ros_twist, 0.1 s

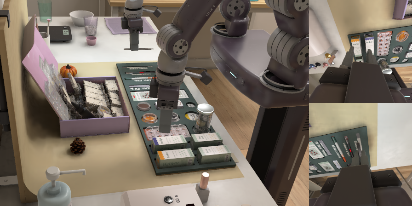R 386 -293 98, -8 0 -100, -1 -100 0, 7. L 421 255 128, -2 1 -100, -33 -94 0, 40. Base. Camera 694 1006 674, -26 -81 -52, -96 25 9

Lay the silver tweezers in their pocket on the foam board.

right_twist: {linear: {x: 0.001, y: -0.001, z: -0.135}, angular: {x: 0.03, y: 0.01, z: 0.00}}
right_gripper: {position: 0.005}
left_twist: {linear: {x: 0.000, y: 0.000, z: 0.000}, angular: {x: 0.00, y: 0.00, z: 0.00}}
left_gripper: {position: 0.040}
cmd_vel: {linear: {x: 0.000, y: 0.000}, angular: {z: 0.00}}
